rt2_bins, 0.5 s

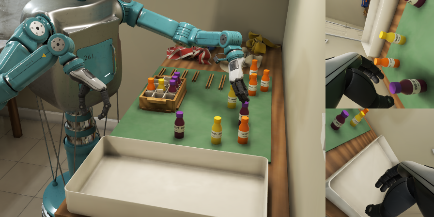R 463 -327 1001, 9 -24 -97, 94 35 0, 42, tips 15 18 124, 21 75 126, 4 75 126. L 724 189 938, 47 17 -87, -34 94 0, 42, tips 15 -18 125, 21 -75 126, 4 -76 125. Base. Camera 1270 -1045 1560, -53 71 -46, 80 60 0

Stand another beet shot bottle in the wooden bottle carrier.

0 128 128 128 128 128 128 143 128 128 128 128 128 128 128 128 128 128 129 105 128 128 128 195 128 119 128 128 137 128 128 135 128 128 128 128
